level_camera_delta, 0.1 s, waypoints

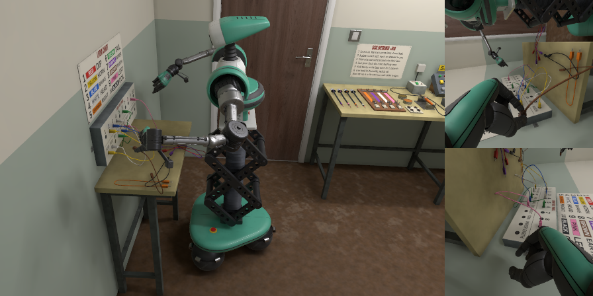R -385 789 1935, -75 66 2, -3 -1 -100, 11, tips 15 29 124, 15 65 125, 6 44 74, -10 40 66, -22 39 60. L -294 686 1095, -73 62 31, -39 0 -92, 0, tips 14 -35 124, 16 -56 126, 6 -45 63, -10 -43 56, -22 -42 51. Base. Camera 1768, 2 52 85, 100 -4 0

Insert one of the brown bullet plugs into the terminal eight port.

R500499500500500500499t500500500i501499499m500499499r500500500l500500500 L502439506500499500500t506473488i505529485r500500500l501501501 B500500500
